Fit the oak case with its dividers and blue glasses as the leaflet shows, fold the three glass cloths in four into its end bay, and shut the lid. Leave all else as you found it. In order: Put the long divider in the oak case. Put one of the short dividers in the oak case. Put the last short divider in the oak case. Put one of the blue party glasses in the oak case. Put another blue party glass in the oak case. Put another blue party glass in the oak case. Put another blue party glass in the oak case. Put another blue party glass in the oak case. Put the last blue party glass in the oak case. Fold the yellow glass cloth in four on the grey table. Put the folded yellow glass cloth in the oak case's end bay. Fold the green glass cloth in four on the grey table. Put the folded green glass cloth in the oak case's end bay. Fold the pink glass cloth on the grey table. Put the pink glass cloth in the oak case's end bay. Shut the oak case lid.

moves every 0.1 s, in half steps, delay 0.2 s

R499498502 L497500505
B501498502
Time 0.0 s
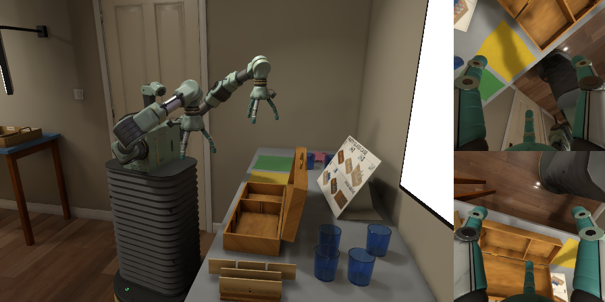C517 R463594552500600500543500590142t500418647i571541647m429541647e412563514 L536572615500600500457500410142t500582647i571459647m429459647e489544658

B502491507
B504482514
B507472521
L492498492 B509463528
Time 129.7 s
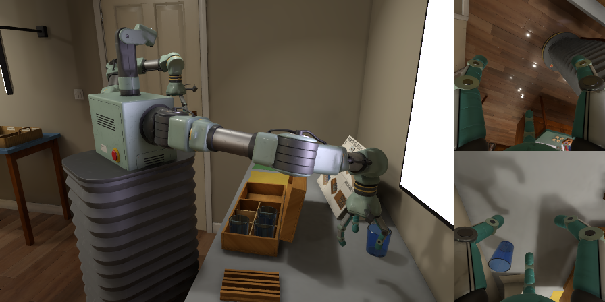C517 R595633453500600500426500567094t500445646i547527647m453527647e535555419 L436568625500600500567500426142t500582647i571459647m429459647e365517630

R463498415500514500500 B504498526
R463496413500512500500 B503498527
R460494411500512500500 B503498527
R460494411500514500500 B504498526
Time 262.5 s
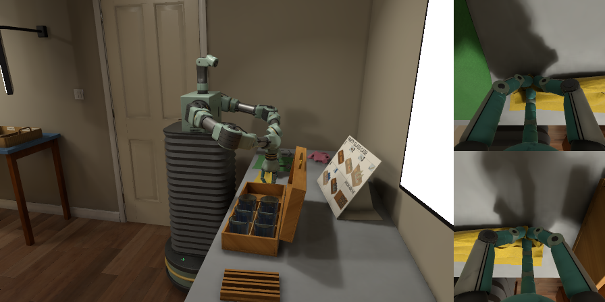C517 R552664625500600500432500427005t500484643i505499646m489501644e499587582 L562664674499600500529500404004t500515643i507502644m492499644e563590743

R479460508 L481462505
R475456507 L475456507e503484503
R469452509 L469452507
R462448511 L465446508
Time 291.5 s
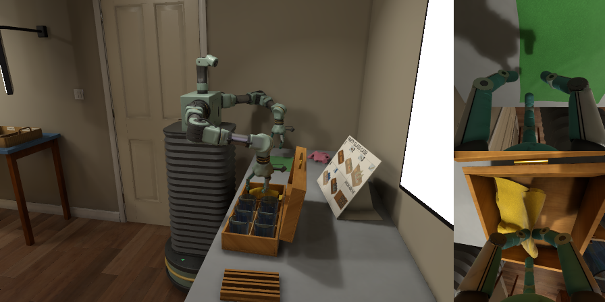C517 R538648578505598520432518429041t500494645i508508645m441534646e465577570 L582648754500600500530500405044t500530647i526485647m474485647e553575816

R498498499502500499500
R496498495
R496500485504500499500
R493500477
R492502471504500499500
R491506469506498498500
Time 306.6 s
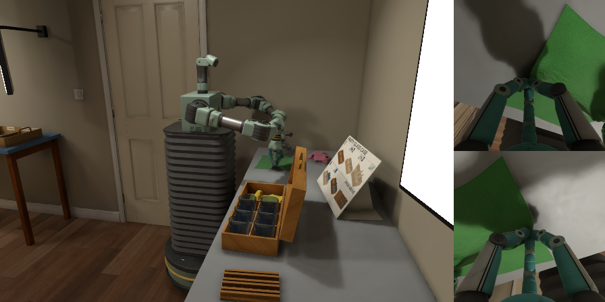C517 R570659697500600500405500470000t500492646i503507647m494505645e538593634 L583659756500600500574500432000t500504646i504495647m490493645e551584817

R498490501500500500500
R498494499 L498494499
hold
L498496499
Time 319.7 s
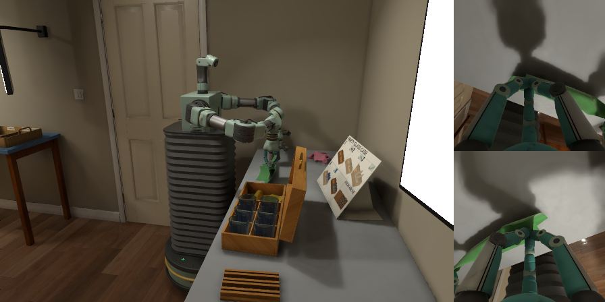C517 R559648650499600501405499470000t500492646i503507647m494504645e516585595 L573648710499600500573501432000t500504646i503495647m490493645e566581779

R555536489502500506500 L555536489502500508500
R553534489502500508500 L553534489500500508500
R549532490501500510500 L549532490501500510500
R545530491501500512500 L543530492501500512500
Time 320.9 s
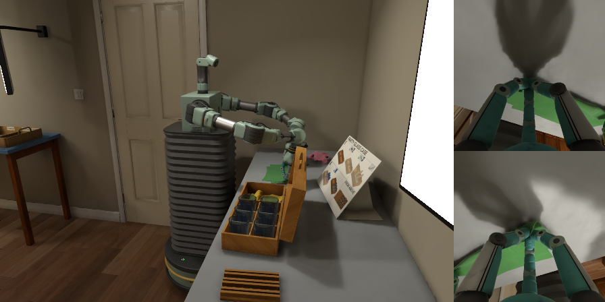C517 R579662646483598504406485470000t500492646i503507647m494504645e528590610 L593662705483599504572515432000t500504646i503495647m490493645e567588762

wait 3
R497498503
L497498503
hold
hold
R499496502
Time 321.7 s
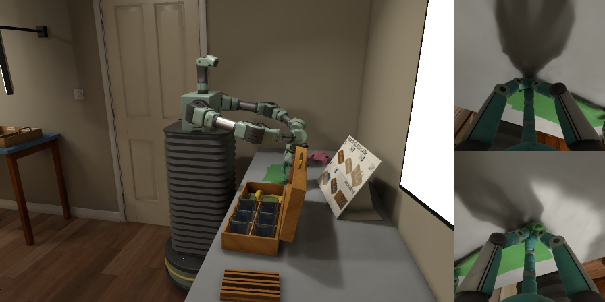C517 R579663646483598504406485470000t500492646i503507647m494504645e528590610 L593662705484599504572515432000t500504646i503495647m490493645e567588762

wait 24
Rt500525483i472479471m526484477
Rt500510492i488489486m512492490
Rt500489499i510502498m492504500
R498496501t500481501i521508500m483509502
R498494501t500479501i523509501m480512503
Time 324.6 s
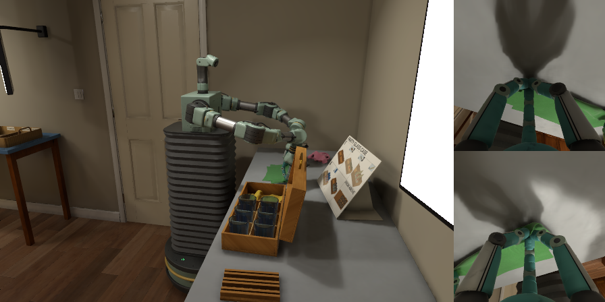C517 R579662646483598504406485470001t500490645i504506645m493504643e528590611 L593662706484599504572515432000t500504646i503495647m490493645e567588762

R498494501498502501500t500487501i516507502m486508503
Rt500496500i506502501m495503501
R496494501t500501500
hold
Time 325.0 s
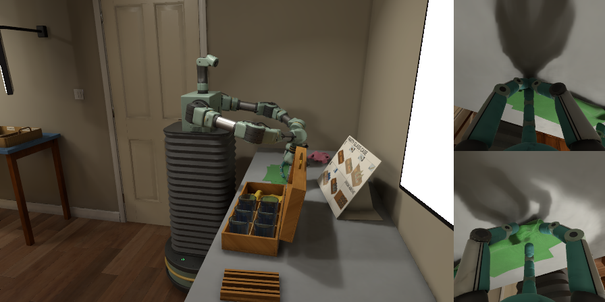C517 R579662646483598504406485471042t500471646i525514646m475514647e528590611 L593662706484599504572515432000t500504646i503495647m490493645e567588762

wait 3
R499498502
hold
hold
R496492501499498498500
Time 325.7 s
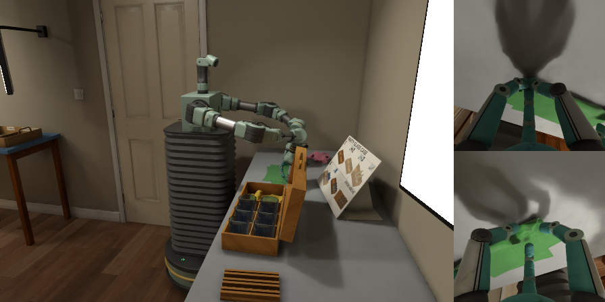C517 R579662646483598504406485471040t500472646i524514647m476514647e528590611 L593662706484599504572515432000t500504646i503495647m490493645e567588763

R496486501498498494500
R496474501499500488500
R494464502497500482500
R488458503496504478500
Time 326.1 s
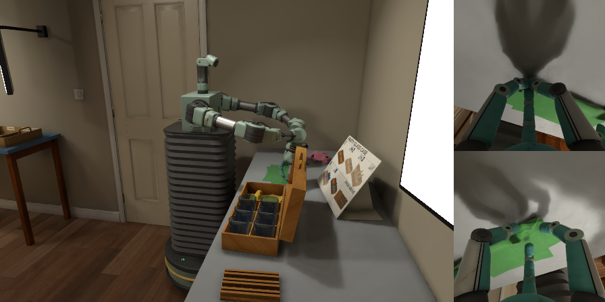C517 R579661646484599503406486470040t500472646i524514647m476514647e528589610 L593663706483599504572515432000t500504646i503495647m490493645e567588763

R479456508493508477500
R465464514495518481500
R452474522496526487500
R439484526498534494500
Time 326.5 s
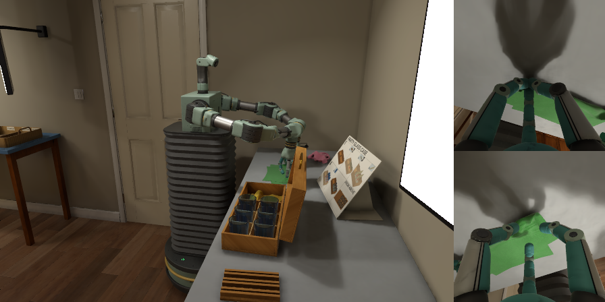C517 R577655647497600501403497474040t500472646i524514647m476514647e524586604 L593662706484599504572515432000t500504646i503495647m490493645e567588763

R432492530499540498500
R428496531500542500500
R426498531500542500500
R430504530500540500500
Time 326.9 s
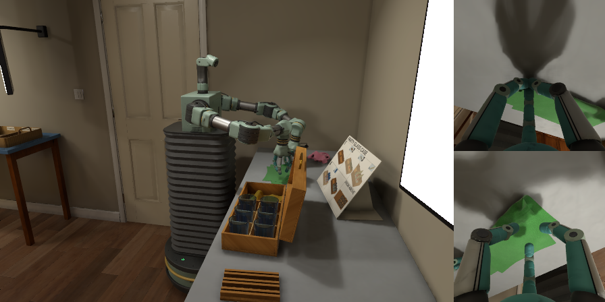C517 R569653651500600500400500491040t500472646i524514647m476514647e521587600 L593662706484599504572515432000t500504646i503495647m490493645e567588762

R433510529500536500500
R443514526500530500500
R453518524500522500500
R466516518501516502500
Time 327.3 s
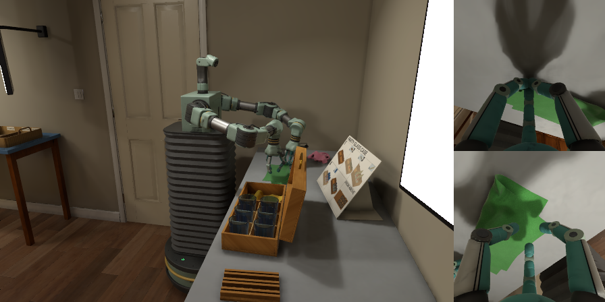C517 R558654656501600500401501514040t500472646i524514647m476514647e517592598 L593662706484599504572515432000t500504646i503495647m490493645e567588762

R475514513501510502500
hold
R491502505500502500500
hold
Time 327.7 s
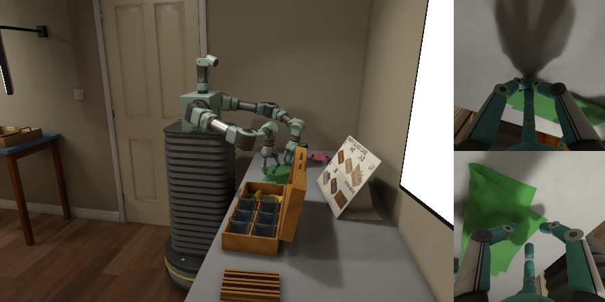C517 R553657658500600500402500521040t500472646i524514647m476514647e517594598 L593662706484599504572515432000t500504646i503495647m490493645e567588762

hold
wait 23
R499500502
R501504502
R501510502
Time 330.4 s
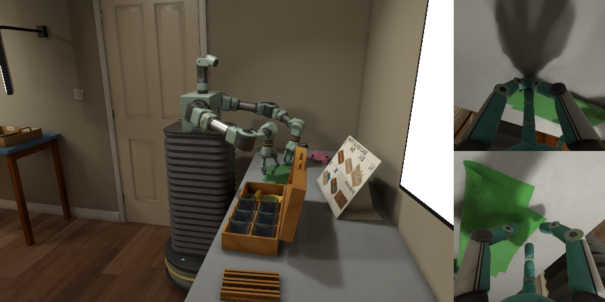C517 R553657658500600500402500521040t500472646i524514647m476514647e517595598 L593662706484599504572515432000t500504646i503495647m490493645e567588762

R501516502
R501522502500502500500e498524507
R502526501
R502528501
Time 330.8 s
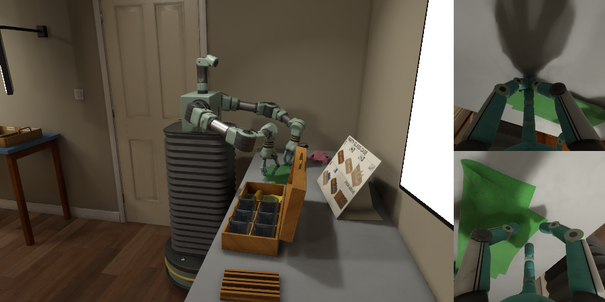C517 R553659658500600500402500521040t500472646i524514647m476514647e517596598 L593662706484599504572515432000t500504646i503495647m490493645e567588762

R501526502
R501520502
R499514502
R498510501
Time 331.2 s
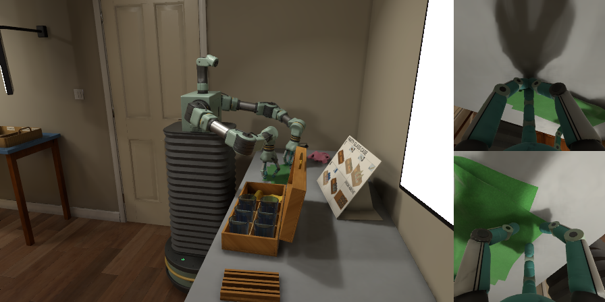C517 R554664658500600500403500522040t500472646i524514647m476514647e516599599 L593662706484599504572515432000t500504646i503495647m490493645e567588762

R498506501
hold
hold
Rt500500501
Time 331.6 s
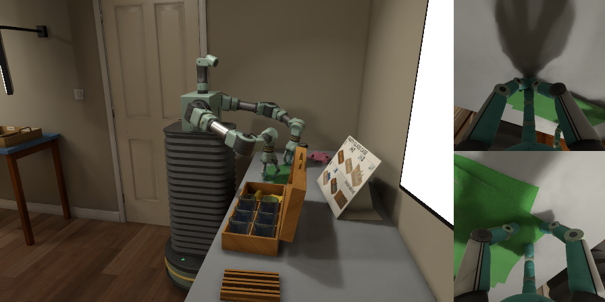C517 R554665658500600500403500522040t500472646i524514647m476514647e516601600 L593662706484599504572515432000t500504646i503495647m490493645e567588762

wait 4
Rt500499500
hold
Rt500498500
hold
hold
Rt500499501
hold
Rt500504501i496498500m504498500
Rt500504500
Rt500505500m504498500
Rt500505500i496497500m504498500
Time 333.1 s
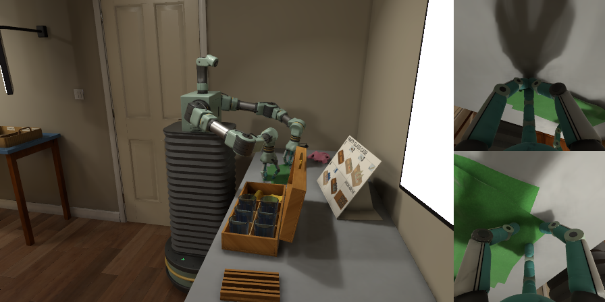C517 R554665658500600500403500522039t500473647i524514647m476514647e516601600 L593662706484599504572515432000t500504646i503495647m490493645e567588762

Rt500505500i496498500m504498500
Rt500505500i496498500m504498500
Rt500505500i496498500m504498500
Rt500505500i496498500m504498500
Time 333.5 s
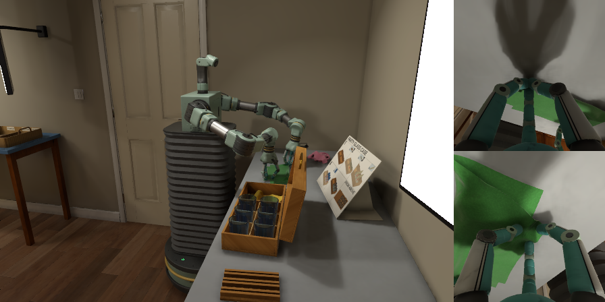C517 R554665658501600500403501522028t500479647i519511647m481511647e516601599 L593662706484599504572515432000t500504646i503495647m490493645e567588762

Rt500504500i496498500m505498500
Rt500504500i496497500m505498500
Rt500504500i496497500m505497500
Rt500504500i496497500m505497500
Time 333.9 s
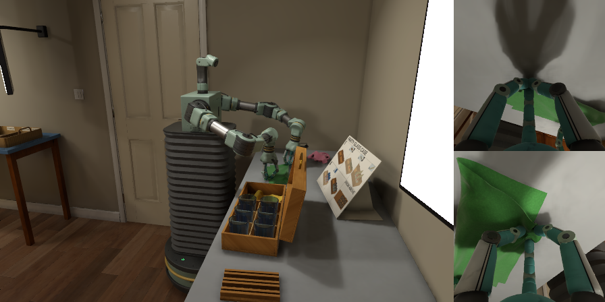C517 R554665658500600500403500522018t500484646i515509647m485509647e516601599 L593662706484599504572515432000t500504646i503495647m490493645e567588762

Rt500504500i496498500m505497500
Rt500504500i496497500m505497500
Rt500505500i495497500m505497500
Rt500499500m506497500
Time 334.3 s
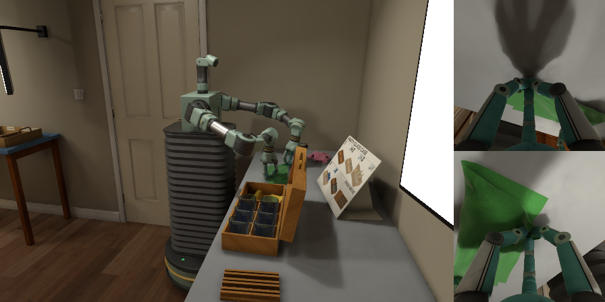C517 R554665658500600500403500522008t500488646i511506647m490506647e516601599 L593662706484599504572515432000t500504646i503495647m490493645e567588762

Rt500499499i498499499m506496499
Rt500510495i488493493m512493493
Rt500521489i476486482m524487482
Rt500530482i466481470m533482469
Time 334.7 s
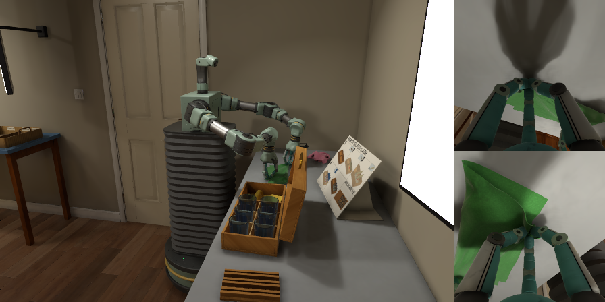C517 R554665659500600500403500522006t500487647i510505648m492504648e516601599 L593662706484599504572515432000t500504646i503495647m490493645e567588762

Rt500530480i465480468m534481467
hold
hold
Rt500528481
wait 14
R496500501
R498496501
R502488501498498501500
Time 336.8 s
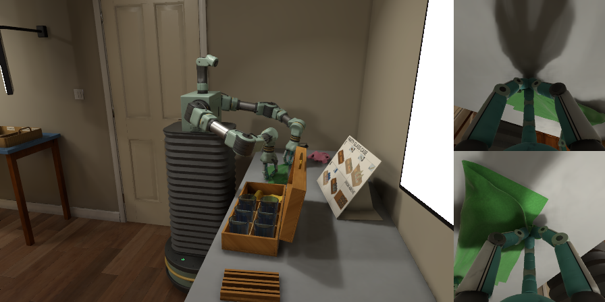C517 R554665658500600500403500522002t500491646i509505647m493504647e516601599 L593662706484599504572515432000t500504646i503495647m490493645e567588762

R506478500
R511466501498496501500
R513458501500496500500
R518454499500494500500
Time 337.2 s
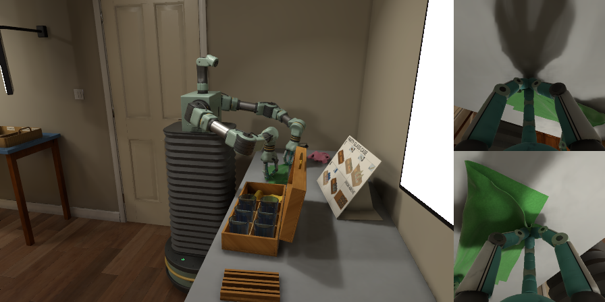C517 R555663658500600500402500522002t500491646i509505647m494504647e516600600 L593663706483599504572515432000t500504646i503495647m490493645e567588762

R522456498500494500500
R530456496500492500500
R536458494500492500500
R543460490500492500500
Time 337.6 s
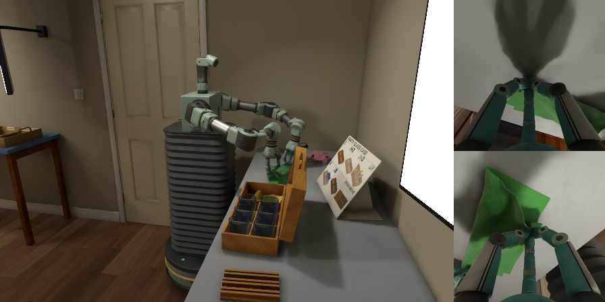C517 R558656658500600500402500518002t500492646i509505647m494504647e519594600 L593662706484599504572515432000t500504646i503495647m490493645e567588762

R545462489500492500500
R547462489500490500500
R545464489500490500500
R540470489499490498500
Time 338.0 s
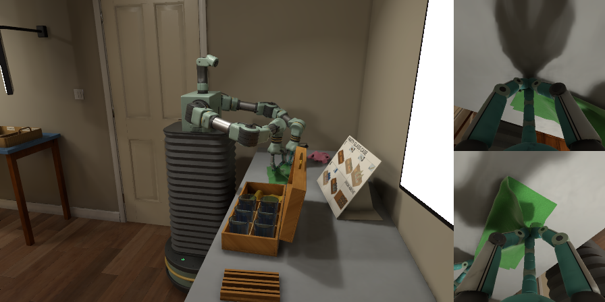C517 R565651656500600500401500514002t500492646i509505647m494504647e521590601 L593662706484599504572515432000t500504646i503495647m490493645e567588762

R534480486499492498500
R520494484499492498500
R507508481
R495522483500494500500
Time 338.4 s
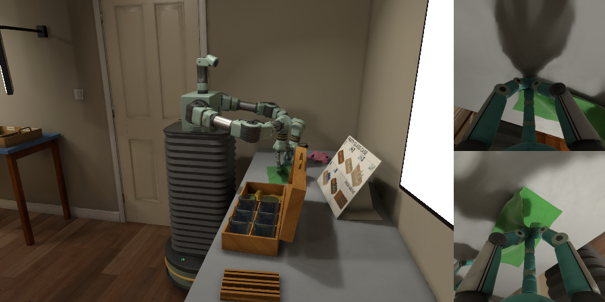C517 R572647654500600500400500509002t500492646i509505647m494504647e523586603 L593662706484599504572515432000t500504646i503495647m490493645e567588762

R487528483
R480530487498496501500
R477528492
R474526497
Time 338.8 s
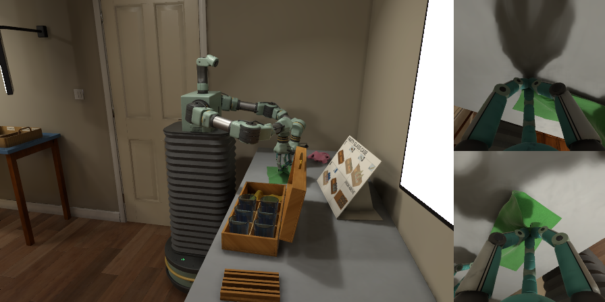C517 R571651651500600500400500506002t500492646i509505647m494504647e521588601 L593662706484599504572515432000t500504646i503495647m490493645e567588762

R473524499
R475522499
R477520500
R481516499
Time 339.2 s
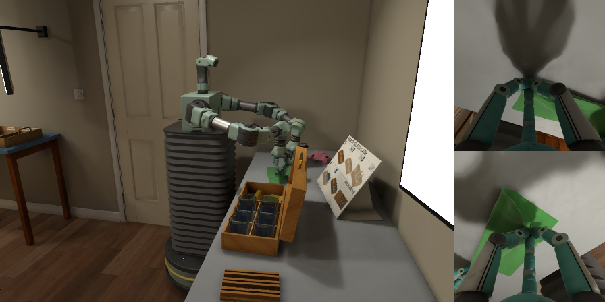C517 R567655650500600499400500505002t500492646i509505647m494504647e520590600 L593662706484599504572515432000t500504646i503495647m490493645e567588762

R485510500
R492504500
hold
hold
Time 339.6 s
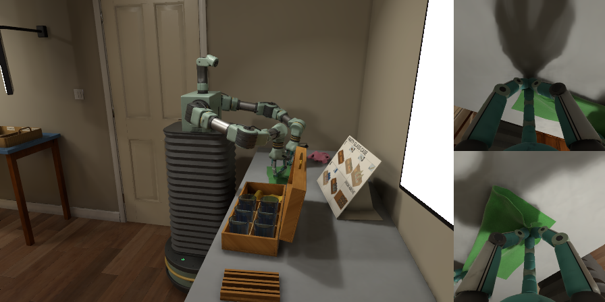C517 R565658650500600499400500505002t500492646i509505647m494504647e518592599 L593662706484599504572515432000t500504646i503495647m490493645e567588762

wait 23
R496498501
R492498502500498500500
R489500505
R485502506502496499500
R481504507502496499500
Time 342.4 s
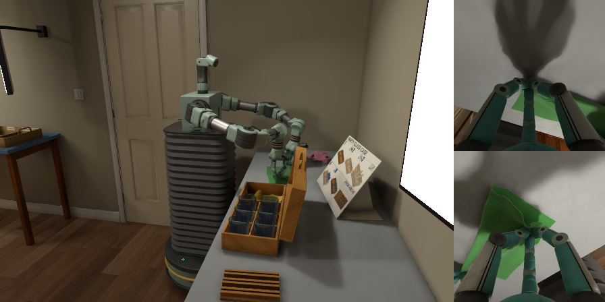C517 R564658650500600499400500505002t500492646i509505647m494504647e518592598 L593662706483599504572515432000t500504646i503495647m490493645e567588762

R477506508502494499500
R477506507
R477508507500494500500
R478510504500494500500
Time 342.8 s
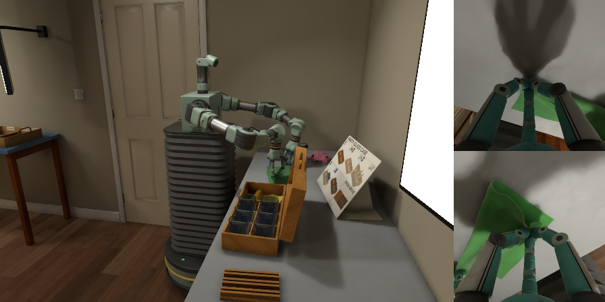C517 R561659651500600500400500502002t500492646i509505647m494504647e516593597 L593662706484599504572515432000t500504646i503495647m490493645e567588762

R480512504500494500500
R482510503
R486508502500496500500
R488506503
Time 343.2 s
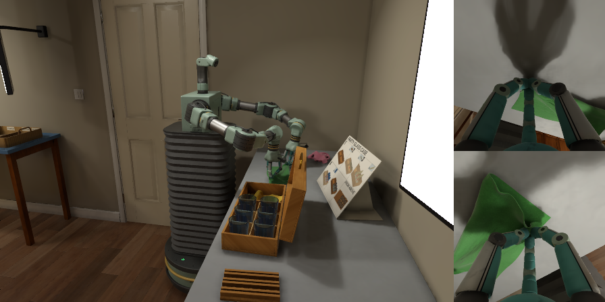C517 R559661652500600500400500499002t500492646i509505647m494504647e516594597 L593662706483599504572515432000t500504646i503495647m490493645e567588762

R490504503
hold
hold
hold
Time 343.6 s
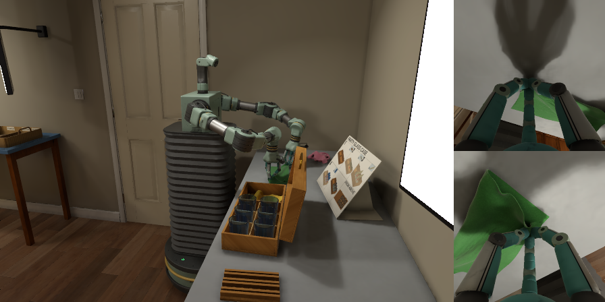C517 R557663652500600500400500498002t500492646i509505647m494504647e515595596 L593662706483599504572515432000t500504646i503495647m489493645e567588762

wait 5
Rt500524483i468481472m531482471 Lt500475482i471519471m529518476
Rt500509492i483490486m515491486 Lt500492492i487510486m515510488
Rt500489499i505503497m493504497 Lt500514500i510497498m495498499
Rt500481501i515509500m483510500 Lt500523501i520491500m487493501
Rt500480502i517510501m481512501 Lt500524502i522488502m485491503
Rt500487502 Lt500514501i516491502
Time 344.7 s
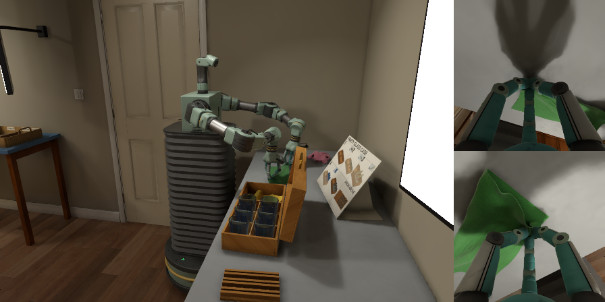C517 R557663652500600500400500498007t500487644i510506644m491504644e515595596 L593662706483599504572515432005t500510645i507496644m488494644e567588762

Rt500497501i506503501m494503501 Lt500504500i507496501m495497501
Rt500501500i501500500m499500500 Li501500500
Rm501499500
R498496501 L498496501
